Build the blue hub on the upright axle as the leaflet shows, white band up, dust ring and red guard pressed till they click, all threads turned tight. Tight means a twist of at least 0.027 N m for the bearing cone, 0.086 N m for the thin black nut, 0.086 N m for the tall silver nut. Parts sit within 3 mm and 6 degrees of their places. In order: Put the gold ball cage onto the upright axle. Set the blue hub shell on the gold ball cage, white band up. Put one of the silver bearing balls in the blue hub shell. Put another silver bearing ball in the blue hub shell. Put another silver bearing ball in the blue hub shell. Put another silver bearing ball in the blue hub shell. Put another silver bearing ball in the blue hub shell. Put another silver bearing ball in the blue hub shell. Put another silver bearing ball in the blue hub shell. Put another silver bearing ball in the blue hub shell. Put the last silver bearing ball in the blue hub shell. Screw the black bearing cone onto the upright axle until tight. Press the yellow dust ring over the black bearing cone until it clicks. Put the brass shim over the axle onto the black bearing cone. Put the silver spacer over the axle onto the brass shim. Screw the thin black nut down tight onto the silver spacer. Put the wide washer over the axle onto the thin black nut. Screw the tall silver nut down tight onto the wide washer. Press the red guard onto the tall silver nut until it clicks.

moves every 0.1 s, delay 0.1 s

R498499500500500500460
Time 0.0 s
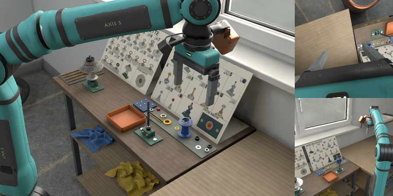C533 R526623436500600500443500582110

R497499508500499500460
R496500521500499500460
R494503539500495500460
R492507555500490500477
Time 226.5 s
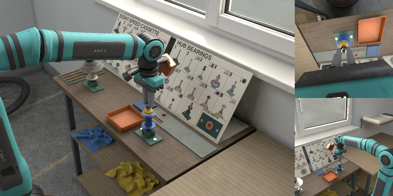C533 R498686519500600500441500580016

R499499499500578500500
R499499499500578500500
R499499499500578500500
R499499499500578500500
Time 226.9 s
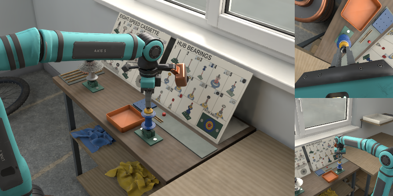C533 R498686519500600500517500598016

R499499499500578500500
R499499499500577500500
R499499500500577500500
R499499500500577500500
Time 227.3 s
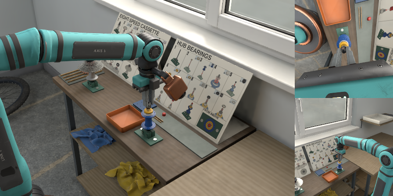C533 R498686519500600500583500555016

R499499500500577501500
R499499500500578501500
R499499500500578500500
R499499499500574500500
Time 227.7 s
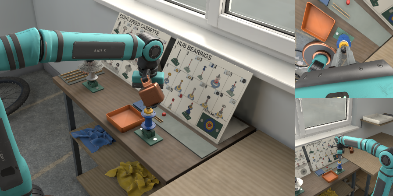C533 R498686519500600500598500478016

R499499499500555500500
hold
hold
R499499500500505500500
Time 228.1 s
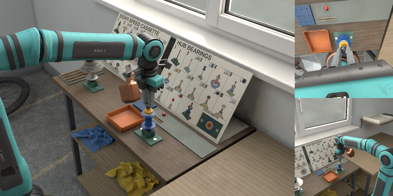C533 R498686519500600500571500430016

hold
hold
hold
R499499500500500500510
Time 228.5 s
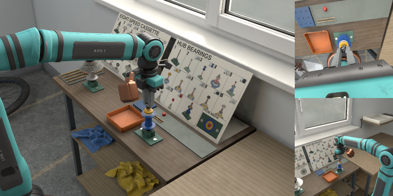C533 R498686519500600500569500428016

R499499499500500500507
hold
hold
R500499500500496500500
R500499500500477500500
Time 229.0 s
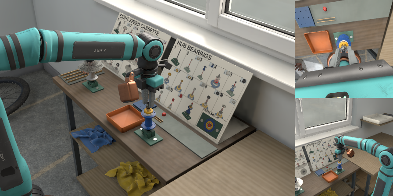C533 R498686519500600500569500428023

R500499500500456500500
R499499500500437500500
R499499499500428500500
R499499499500424500500
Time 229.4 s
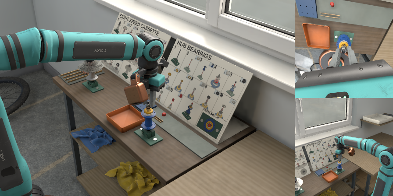C533 R498686519500600500589500454023

R499499499500423500500
R499499500500423500500
R499499500500423500500
R499499500500422500500
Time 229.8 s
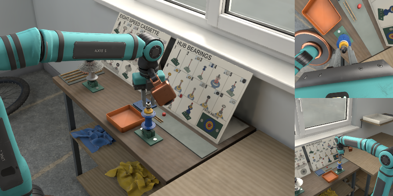C533 R498686519500600500595500531023

R499499499501422500500
R499499499501422500500
R499499499501423499500
R499499500501423499500
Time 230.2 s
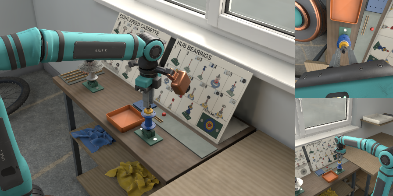C533 R498686519499600500543501590023

R499498500501423499500
R499498500500423500500
R499499499500423500500
R499499499500423500500
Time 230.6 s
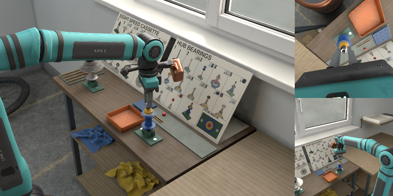C533 R498686519500600500465500594023

R499499499500422500500
R500499499500422500500
R500499500500422500500
R500499500500423500500
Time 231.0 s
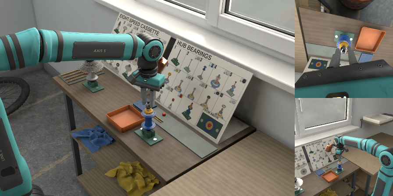C533 R498686519500600500408501539023

R499499500500423501500
R499499499500423501500
R499499499500423501500
R499499499500423500500
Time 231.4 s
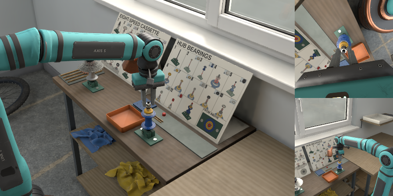C533 R498686519500600500408500461023

R499499500500426500500
R499499500500445500500
R500499500500467500500
hold
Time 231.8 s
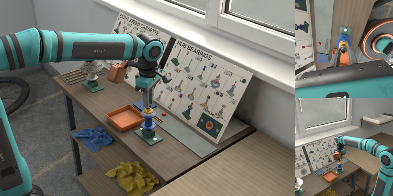C533 R498686519500600500460500408023

hold
hold
hold
R499499499500500500477
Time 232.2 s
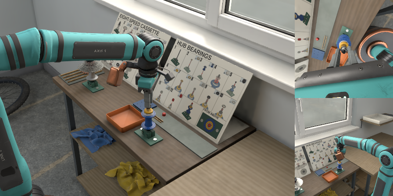C533 R498686519500600500472500404023

hold
hold
hold
R499499500500503500500
R499499500500522500500
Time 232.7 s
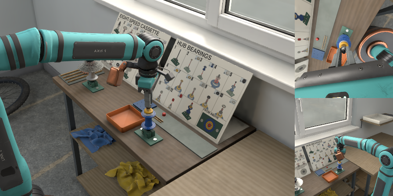C533 R498686519500600500472500404016

R499499500500544500500
R499499500500563500500
R499499500500572500500
R499499500500576500500
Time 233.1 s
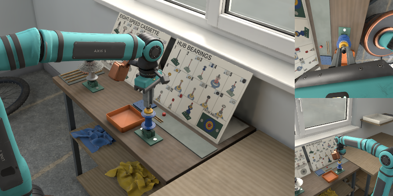C533 R498686519500600500435500424016

R499499500500577500500
R499499500500577500500
R499499500500577500500
R499499500500577500500
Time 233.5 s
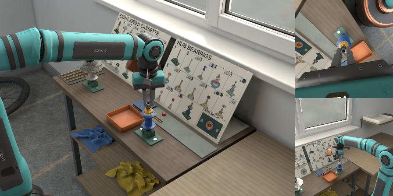C533 R498686519500600500400500493016

R499499500501578500500
R499499500500578500500
R499499500500578499500
R499499500500577499500
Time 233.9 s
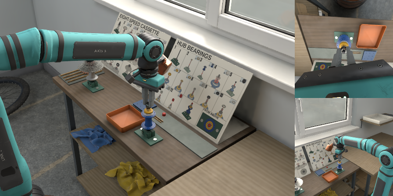C533 R498686519500600500426500568016

R500499500500577499500
R500499500500577499500
R500499500500577500500
R500499499500577500500
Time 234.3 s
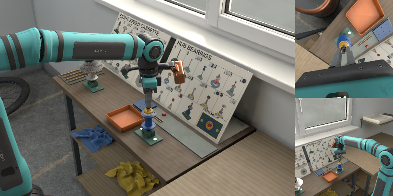C533 R498686519500600500497500600016

R500499499500578500500
R500499499500578500500
R500499499499578500500
R499499499499577500500
